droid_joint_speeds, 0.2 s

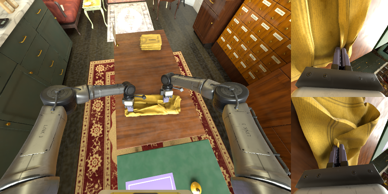R joints 78 20 -113 66 111 -83 -58, 519 -152 29, -50 -1 -87, -86 -15 49, 4. L joints 76 23 -111 81 107 -78 -37, 451 108 21, -50 -1 -87, -87 2 50, 3. Torso joints 352. Base. Head 0 64. Camera 222 0 695, 44 0 -90, 0 -100 0

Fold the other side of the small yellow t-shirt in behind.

[0.01, 0.04, -0.01, 0.10, -0.01, 0.02, 0.06, 0.96, 0.05, -0.04, -0.05, -0.08, 0.07, 0.00, -0.07, 1.00, -0.004, 0.000, 0.000, 0.00, 0.00, 0.00]
